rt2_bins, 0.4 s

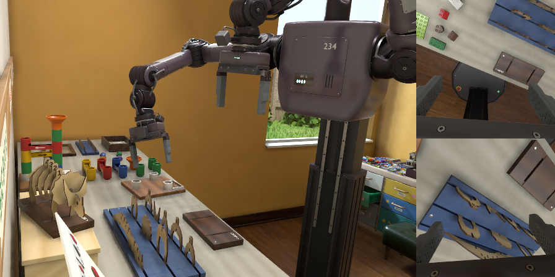R 390 -407 172, 4 35 -94, -41 86 30, 110. L 443 -22 412, 0 0 -100, 0 -100 0, 110. Camera 1110 506 512, -72 -67 -21, -69 72 7

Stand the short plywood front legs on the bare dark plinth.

0 149 160 109 116 121 188 0 128 128 128 128 128 128 0
